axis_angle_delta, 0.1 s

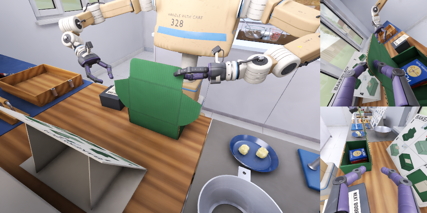R 467 -243 1002, 19 85 -50, 97 -22 0, 36, tips 0 -27 146, 0 25 147. L 453 83 1087, 25 -95 -19, -75 -6 -66, 0, tips 0 6 145, 0 -8 146. Base. Camera 912 230 1319, -72 -33 -61, -43 90 2

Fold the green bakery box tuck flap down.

right position: 0.0 0.0 -0.1; rotation: -0.83 0.52 -0.21 0.2; gripper: 3.6; thumb: 0.0 0.0 0.0; index: 0.0 0.0 0.0
left position: -0.5 0.0 -0.8; rotation: 0.00 -1.00 0.00 9.1; gripper: 0.0; thumb: 0.0 -1.7 -0.9; index: 0.0 2.7 -1.6
base: 0.0 0.0 0.0
